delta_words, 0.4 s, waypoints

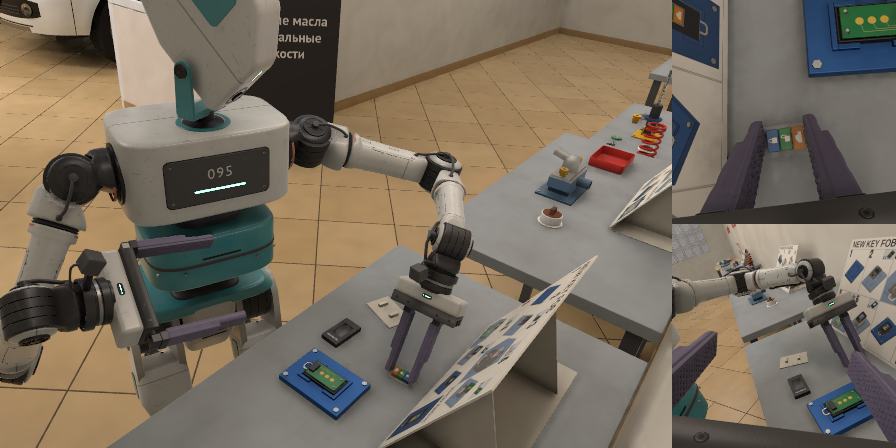R -144 519 674, 80 17 58, 46 43 -77, 128. L 176 764 744, -28 88 -39, -82 0 58, 38. Base. Camera 788, 3 52 85, 100 -7 0

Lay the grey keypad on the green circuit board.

L up 9 close 5 B500500500
